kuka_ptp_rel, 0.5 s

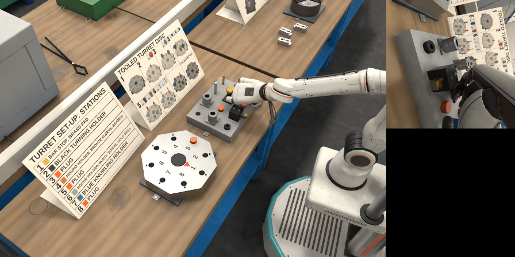R joints -4 -14 130 -58 32 10, 556 -73 58, 11 -54 -83, 98 20 0, 24, tips 23 35 155, 24 99 156, 9 62 105, -14 57 94, -30 55 85. Torso joints 343. Base. Camera 329 1000 1223, 25 -57 -78, -92 -40 -1

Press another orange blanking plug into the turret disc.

PTP_REL {A1 0.23, A2 0.37, A3 0.68, A4 -1.46, A5 -1.20, A6 2.34}
GRIP(24.1)
